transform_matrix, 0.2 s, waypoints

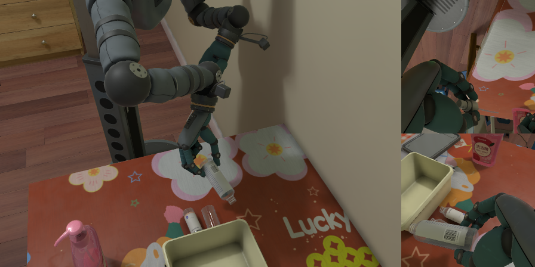R 333 -340 816, 52 -26 -81, -67 -72 -20, 27, tips 15 25 124, 24 68 125, 6 67 124, -10 42 56, -22 42 51. L 264 -111 864, -17 -97 -18, 29 -23 93, 13, tips 15 -32 124, 23 -59 125, 5 -62 125, -10 -43 56, -22 -42 51. Camera 454 -851 1490, -18 66 -73, 96 27 0
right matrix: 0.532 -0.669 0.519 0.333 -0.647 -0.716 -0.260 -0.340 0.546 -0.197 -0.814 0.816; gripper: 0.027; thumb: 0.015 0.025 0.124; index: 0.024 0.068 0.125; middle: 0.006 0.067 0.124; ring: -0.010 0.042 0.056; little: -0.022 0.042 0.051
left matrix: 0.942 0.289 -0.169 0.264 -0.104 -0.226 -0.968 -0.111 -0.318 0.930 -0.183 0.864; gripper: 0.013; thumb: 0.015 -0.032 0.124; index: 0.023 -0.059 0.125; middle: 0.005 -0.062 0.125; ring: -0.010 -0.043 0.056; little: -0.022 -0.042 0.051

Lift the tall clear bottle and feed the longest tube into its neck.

right matrix: 0.648 -0.502 0.572 0.319 -0.579 -0.813 -0.057 -0.345 0.494 -0.294 -0.818 0.827; gripper: 0.013; thumb: 0.020 0.066 0.105; index: 0.021 0.046 0.117; middle: 0.005 0.047 0.115; ring: -0.010 0.043 0.055; little: -0.021 0.042 0.051
left matrix: 0.942 0.289 -0.168 0.265 -0.103 -0.227 -0.969 -0.110 -0.318 0.930 -0.184 0.864; gripper: 0.000; thumb: 0.014 -0.044 0.120; index: 0.022 -0.055 0.124; middle: 0.005 -0.054 0.122; little: -0.021 -0.041 0.052
